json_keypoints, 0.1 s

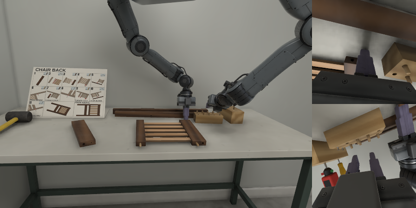R 371 -163 105, 79 42 -45, -38 91 18, 28. L 346 -37 18, -23 -13 -97, 50 -87 0, 0. Base. Camera -615 -281 349, 88 40 -25, 42 -91 4
{"right": {"points": [276.2, -212.5, 159.0, 380.1, -184.4, 100.7, 362.0, -140.7, 109.4]}, "left": {"points": [372.9, -22.1, 134.0, 350.8, -45.9, 18.1, 340.9, -28.5, 18.1]}, "base": [0.0, 0.0, 0.000]}

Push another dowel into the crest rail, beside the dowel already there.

{"right": {"points": [284.3, -217.0, 154.4, 390.7, -183.6, 104.1, 367.4, -141.6, 105.7]}, "left": {"points": [373.4, -22.3, 134.2, 351.3, -46.1, 18.2, 341.4, -28.8, 18.3]}}
